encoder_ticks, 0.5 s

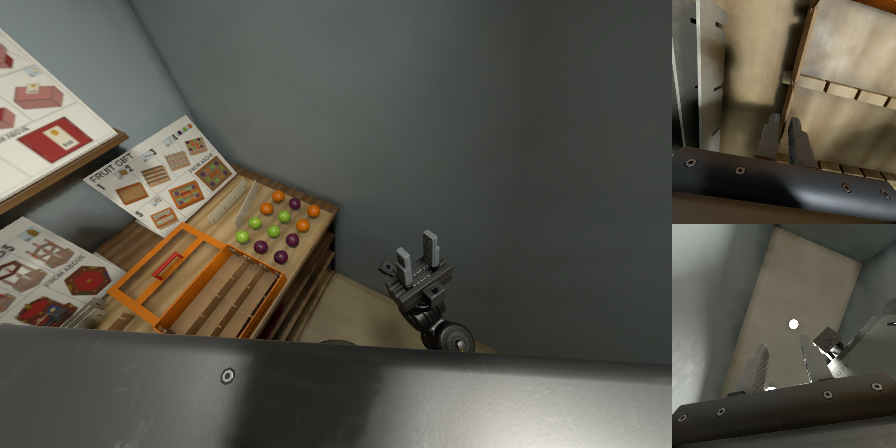R joints -21 -1 -8 129 -35 53 -6, 286 -109 482, 18 30 94, -56 82 -15, 40. L joints 55 91 -130 81 -15 9 -117, 124 720 58, -1 0 -100, -41 -91 0, 13. Torso joints 900. Base. Camera 121 4 783, 56 3 -83, 5 -100 0
1813,2032,1955,3511,1654,2656,1980,40,2674,3085,565,2973,1873,2151,714,13,900,0,0,2048

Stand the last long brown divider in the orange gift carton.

1812,2032,1955,3512,1654,2656,1980,40,2691,3118,595,2998,1825,2144,687,0,900,0,0,2048
